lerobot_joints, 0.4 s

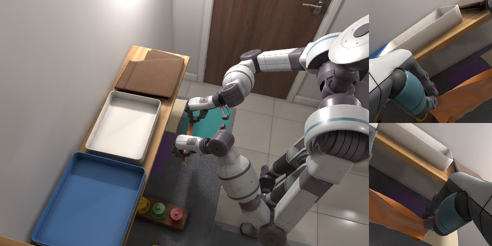R joints 49 30 -62 131 9 -99 69, 546 7 289, 21 4 -98, 98 0 21, 0, tips 20 44 154, 31 58 153, 5 57 153. L joints 16 25 -11 136 13 -91 26, 551 200 291, 20 -4 -98, -98 0 -20, 0, tips 22 -39 152, 30 -56 153, 6 -55 151. Torso joints 569. Base. Camera 420 898 1522, 10 -57 -82, -97 -23 4
{"right_j1.pos": 49.4, "right_j2.pos": 30.2, "right_j3.pos": -61.6, "right_j4.pos": 130.6, "right_j5.pos": 9.0, "right_j6.pos": -99.4, "right_j7.pos": 68.5, "right_grip.pos": 0, "right_thumb_x.pos": 20.0, "right_thumb_y.pos": 44.0, "right_thumb_z.pos": 153.9, "right_index_x.pos": 31.0, "right_index_y.pos": 58.0, "right_index_z.pos": 153.4, "right_middle_x.pos": 4.7, "right_middle_y.pos": 56.5, "right_middle_z.pos": 152.5, "left_j1.pos": 15.9, "left_j2.pos": 25.2, "left_j3.pos": -10.6, "left_j4.pos": 135.9, "left_j5.pos": 13.3, "left_j6.pos": -90.6, "left_j7.pos": 26.3, "left_grip.pos": 0, "left_thumb_x.pos": 21.6, "left_thumb_y.pos": -39.3, "left_thumb_z.pos": 152.1, "left_index_x.pos": 30.1, "left_index_y.pos": -56.3, "left_index_z.pos": 152.7, "left_middle_x.pos": 6.5, "left_middle_y.pos": -55.4, "left_middle_z.pos": 151.3, "t1.pos": 568.7, "forward.pos": 0.0, "left.pos": 0.0, "turn_left.pos": 0.0}

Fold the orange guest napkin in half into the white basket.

{"right_j1.pos": 55.3, "right_j2.pos": 25.8, "right_j3.pos": -59.4, "right_j4.pos": 129.7, "right_j5.pos": 11.4, "right_j6.pos": -104.2, "right_j7.pos": 66.6, "right_grip.pos": 0, "right_thumb_x.pos": 24.8, "right_thumb_y.pos": 78.1, "right_thumb_z.pos": 139.9, "right_index_x.pos": 27.9, "right_index_y.pos": 40.2, "right_index_z.pos": 145.1, "right_middle_x.pos": 6.6, "right_middle_y.pos": 49.9, "right_middle_z.pos": 149.0, "left_j1.pos": 23.3, "left_j2.pos": 26.2, "left_j3.pos": -7.7, "left_j4.pos": 135.9, "left_j5.pos": 18.4, "left_j6.pos": -95.8, "left_j7.pos": 25.3, "left_grip.pos": 0, "left_thumb_x.pos": 24.2, "left_thumb_y.pos": -65.5, "left_thumb_z.pos": 142.7, "left_index_x.pos": 28.5, "left_index_y.pos": -41.8, "left_index_z.pos": 145.2, "left_middle_x.pos": 6.9, "left_middle_y.pos": -51.3, "left_middle_z.pos": 149.1, "t1.pos": 568.9, "forward.pos": 0.0, "left.pos": -0.1, "turn_left.pos": 0.0}
